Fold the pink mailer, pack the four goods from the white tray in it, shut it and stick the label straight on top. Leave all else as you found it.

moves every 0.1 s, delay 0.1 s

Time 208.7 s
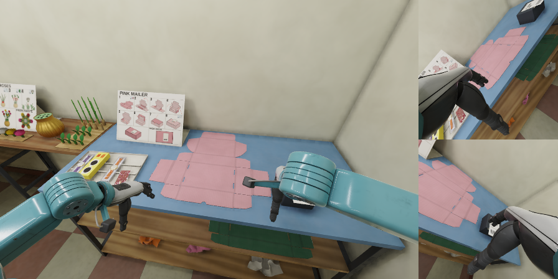C535 R543602323500600500542500591096t515488623i521606624m504606625e596561263 L442621327500600500458500409096t515512623i521394624m504394625e381588255 E525536

hold
B503502503
B512509512
B524518524
B534526534
B541532540
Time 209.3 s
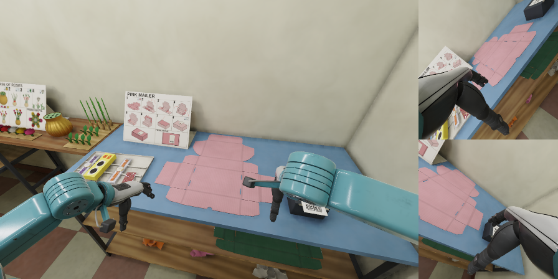C535 R543601323500600500542500591096t515488623i521606624m504606625e597561260 L442621327500600500458500409096t515512623i521394624m504394625e381588255 E525536

B545535544
B546535546
B543533543
B537529537
B528522528
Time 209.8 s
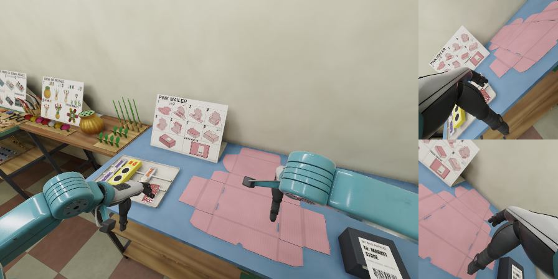C536 R543602323500600500542500591096t515488623i521606624m504606625e597561259 L442622326500600500458500409096t515512623i521394624m504394625e382588253 E525536

B517513518
hold
hold
hold
hold
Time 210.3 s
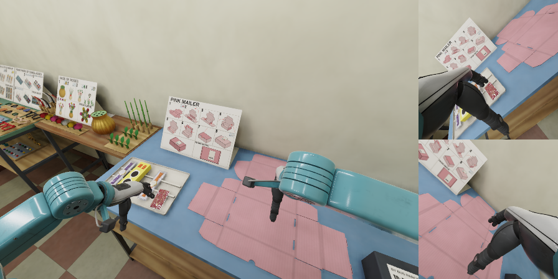C535 R543601323500600500542500591096t515488623i521606624m504606625e595561264 L442621327500600500458500409096t515512623i521394624m504394625e380588256 E525536

hold
hold
hold
E497502
E479512
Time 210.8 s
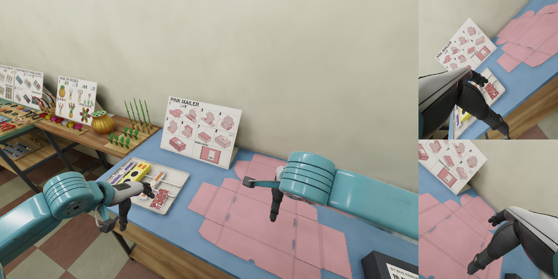C535 R543601323500600500542500591096t515488623i521606624m504606625e596561264 L442621326500600500458500409096t515512623i521394624m504394625e381588255 E525536

E450528
E423543
E413549
E426542
E454526
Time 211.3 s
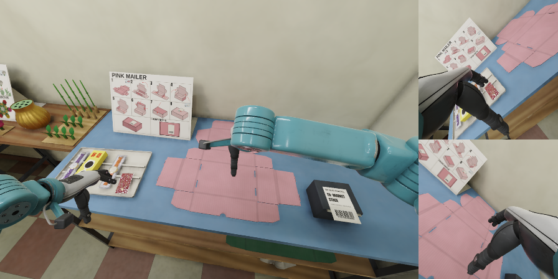C546 R511598334500600500511500599096t515488623i521606624m504606625e580557294 L415618306500600500489500401096t515512623i521394624m504394625e379585219 E507546

hold
hold
hold
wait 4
Li499500500m500510500
Li497500500m500534493
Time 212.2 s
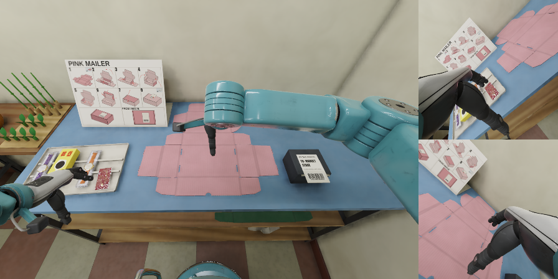C550 R499597336500600500500500600096t515488623i521606624m504606625e572556304 L407617297500600500500500400096t515512623i521394624m504394625e381584206 E500550

Li495500500m501554471
Li495500500m502548457
Lm503525463
hold
Lm500502493
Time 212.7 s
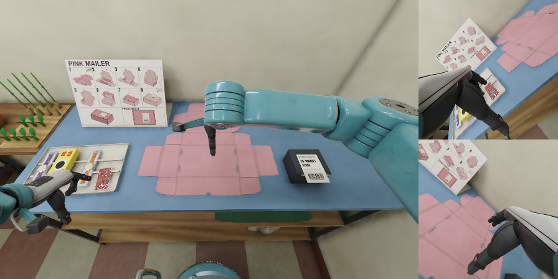C550 R499597336500600500500500600096t515488623i521606624m504606625e572556304 L407617297500600500500500400072t515512623i515395624m506455585e381584206 E500550

Lm500501494
hold
hold
Ri499500500m500490500
Ri497500500m500466493
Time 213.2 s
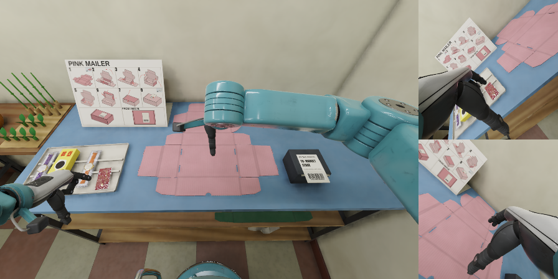C550 R499597336500600500500500600096t515488623i521606624m504606625e572556304 L407617297500600500500500400072t515512623i515395624m506457574e381584206 E500550

Ri495500500m501446471
Ri495500500m502452457
Rm502475463
hold
Rm500498493
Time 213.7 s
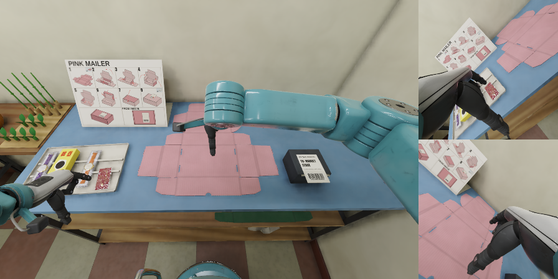C550 R499597336500600500500500600072t515488623i515605624m506545585e572556304 L407617297500600500500500400071t515512623i515395624m506457574e381584206 E500550

Rm500499494
hold
hold
hold
hold
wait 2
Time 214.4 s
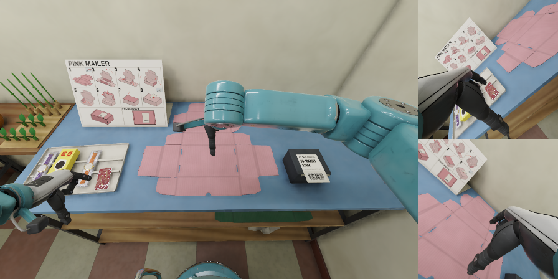C550 R499597336500600500500500600072t515488623i515605624m506543574e572556304 L407617297500600500500500400071t515512623i515395624m506457574e381584206 E500550

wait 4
R498502498499500502500
R493504495496501505500
R487507491492502510500
R481509486489502515500e502510497
R477510482486504519500e503512496
R472508478482506523500e503516494
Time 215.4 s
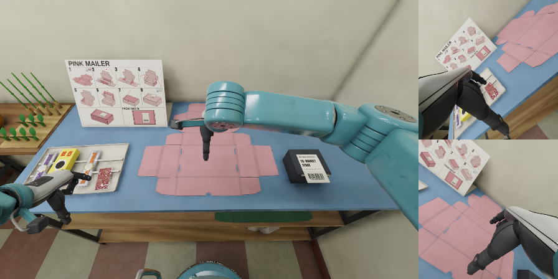C550 R493600331486598489501511599072t515488623i515605624m506543574e573560303 L407617297500600500500500400071t515512623i515395624m506457574e381584206 E500550

R467505474477508527500e503520492
R463499472473511531500e504523491
R462491472468514534500e504526488
R463482475463517537500e505528486
R467472482459520539500e506529483
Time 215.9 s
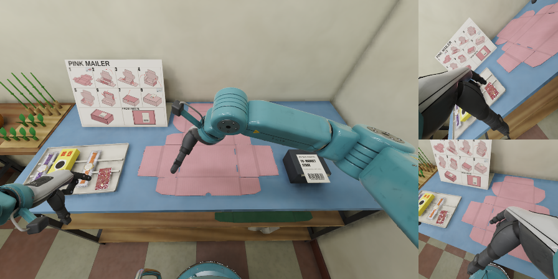C550 R474599316437565458501555584072t515488623i515605624m506543574e574570299 L407617297500600500500500400071t515512623i515395624m506457574e381584206 E500550

R474463492453523540500e506531480
R484456506448525541500e506532477
R495455520442526542500e504534473
R505458528437524543500e500535470
R512466532435519542500e493535468
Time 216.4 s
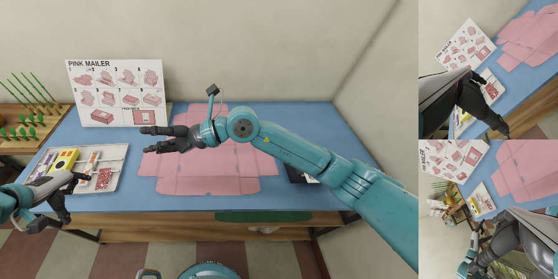C550 R461575316407468481465592516072t515488623i515605624m506543574e576587288 L407617296500600500500500400071t515512623i515395624m506457574e381584206 E500550

R520474540438516542500e488532469
R532475555447518541500e488523476
R547475572456523538500e490513487
R559482579461526535500e492506495
R566497577462526532500e493503498
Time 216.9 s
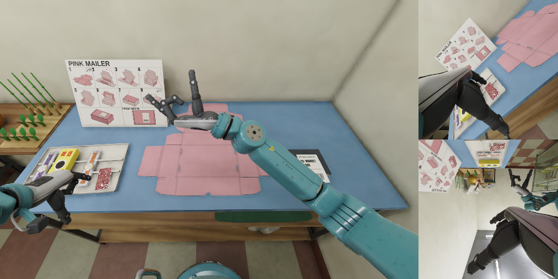C550 R477558346459437566409527469072t515488623i515605624m506543574e572599276 L407617297500600500500500400071t515512623i515395624m506457574e381584206 E500550

R568514569462525529500e493503498
R565531558460523527500e492503498
R558544545459520525500e492503499
R549551532460516524500e493502499
R538556519460513522500e493502499
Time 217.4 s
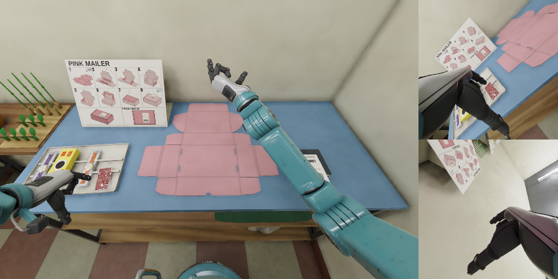C550 R514570382518496598407468516072t515488623i515605624m506543574e569600276 L407617297500600500500500400071t515512623i515395624m506457574e381584206 E500550

R528556507461510520500e493501500
R517553497464506519500e494501499
R509548490467503517500e495501500
R505540485470501515500e497500501
R504530485473499512500e498498503
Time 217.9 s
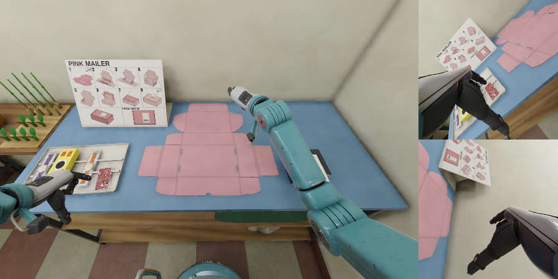C550 R527602383520566572426462555072t515488623i515605624m506543574e566601275 L407617297500600500500500400071t515512623i515395624m506457574e381584206 E500550

R507518488478497507500e500495506
R510507492484496503500e502493509
R512501495489496501500e504493509
R511498497492496500500e504494508
R508497498494497500500e502494506
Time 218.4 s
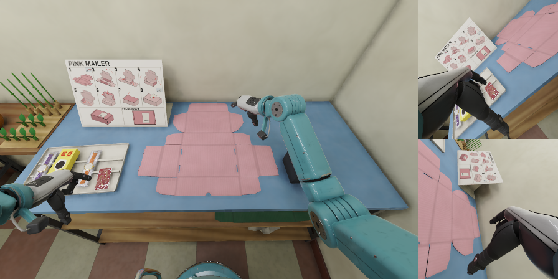C550 R531612376508589544427475563072t515488623i515605624m506543574e567599278 L407617297500600500500500400071t515512623i515395624m506457574e381584206 E500550

R505498498496498500500
hold
hold
hold
hold
hold
